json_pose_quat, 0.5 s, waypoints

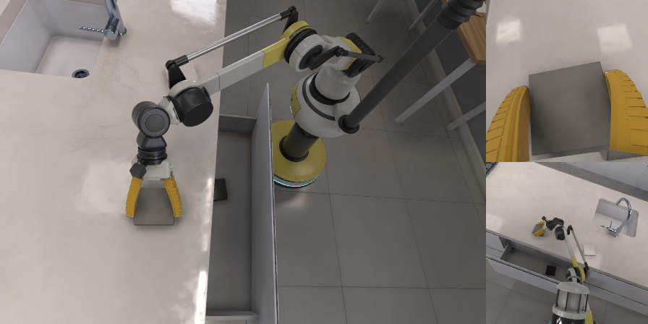R 665 621 424, -3 67 -74, 100 4 0, 96. Camera 535 779 1127, -13 -43 -90, -99 -2 15
{"arm": {"position": [0.665, 0.621, 0.424], "rotation": [0.259, -0.646, -0.674, -0.247], "gripper": 0.096}}

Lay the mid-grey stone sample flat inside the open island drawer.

{"arm": {"position": [0.603, 0.618, 0.461], "rotation": [0.263, -0.636, -0.683, -0.245], "gripper": 0.080}}
